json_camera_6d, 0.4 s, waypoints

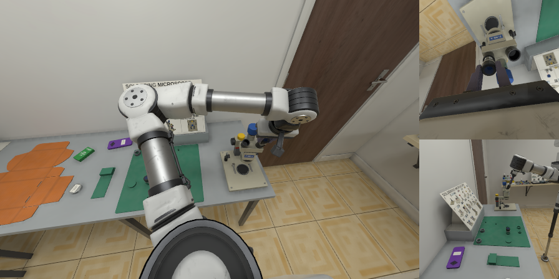R 208 0 525, 3 33 94, -100 -4 4, 29. Base. Camera 677, 0 -70 -72
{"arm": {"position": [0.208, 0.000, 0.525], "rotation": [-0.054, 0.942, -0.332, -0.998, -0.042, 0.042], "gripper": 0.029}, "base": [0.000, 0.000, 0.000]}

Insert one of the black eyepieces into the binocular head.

{"arm": {"position": [0.209, 0.006, 0.542], "rotation": [-0.054, 0.942, -0.331, -0.998, -0.042, 0.042], "gripper": 0.001}, "base": [0.000, 0.000, 0.000]}
